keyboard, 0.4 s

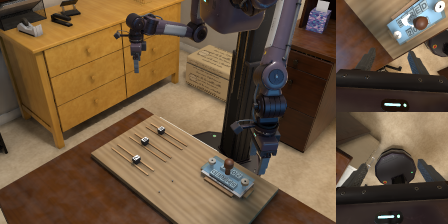R -140 764 1404, 0 100 0, -1 0 100, 110. L 275 717 717, 0 100 0, -11 0 99, 70. Base. Camera 1656, 0 60 80, 100 -1 0

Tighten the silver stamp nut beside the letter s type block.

L> a6 f18 w5 q26 x17
